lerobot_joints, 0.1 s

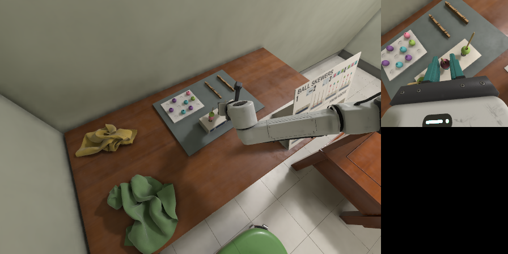R joints 78 70 -136 112 -3 -63 -74, 799 -191 112, 64 -31 -71, -44 -90 1, 27. Torso joints 564. Base. Head -30 60. Camera 500 162 668, 43 -25 -87, -50 -87 0
{"j1.pos": 77.7, "j2.pos": 69.7, "j3.pos": -135.8, "j4.pos": 112.2, "j5.pos": -2.8, "j6.pos": -63.4, "j7.pos": -74.4, "grip.pos": 29, "t1.pos": 563.6, "forward.pos": 0.0, "left.pos": 0.0, "turn_left.pos": 0.0, "pan.pos": -30.1, "tilt.pos": 60.0}

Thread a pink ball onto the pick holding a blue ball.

{"j1.pos": 77.8, "j2.pos": 69.7, "j3.pos": -135.9, "j4.pos": 112.3, "j5.pos": -2.9, "j6.pos": -63.4, "j7.pos": -74.3, "grip.pos": 37, "t1.pos": 563.4, "forward.pos": 0.0, "left.pos": 0.0, "turn_left.pos": 0.0, "pan.pos": -30.1, "tilt.pos": 60.0}
